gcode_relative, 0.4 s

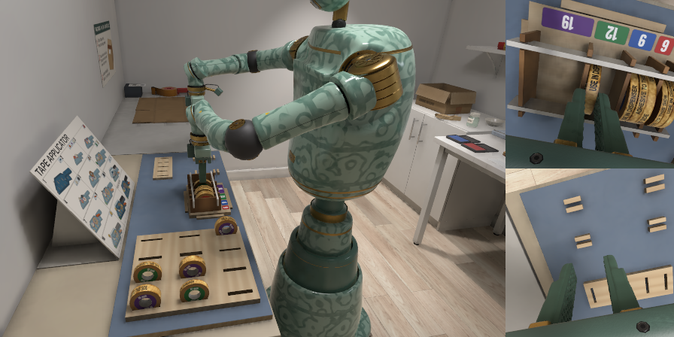R 430 -364 176, -1 -1 -100, -4 100 -1, 30. L 427 -53 97, 1 0 -100, -4 100 0, 12. Base. Camera 448 948 602, -16 -89 -43, -99 17 4

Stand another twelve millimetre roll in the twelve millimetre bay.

T2 G91 G1 X0.4 Y0.0 Z0.5 A0.0 B0.0 C0.0 S26.6
